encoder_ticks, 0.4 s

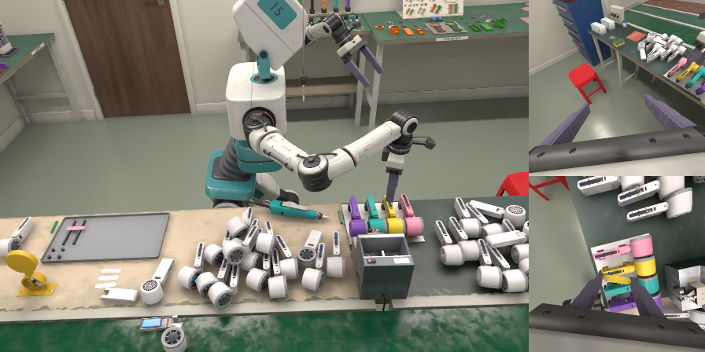R joints 98 61 -84 90 -85 103 -128, 477 -373 866, 0 1 -100, -37 -93 -1, 65. L joints 108 50 -70 117 89 -78 39, 492 111 1045, 60 -38 -71, -54 -84 0, 128. Torso joints 204. Base. Camera 132 -1410 1752, -5 79 -61, 100 1 -6
3163,2743,1098,3076,1076,3224,589,65,3275,2620,1252,3380,3056,1157,2492,128,204,0,0,2048

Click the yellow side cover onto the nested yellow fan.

3149,2726,1109,3087,1075,3218,389,60,3276,2620,1252,3380,3056,1157,2492,128,204,0,0,2048
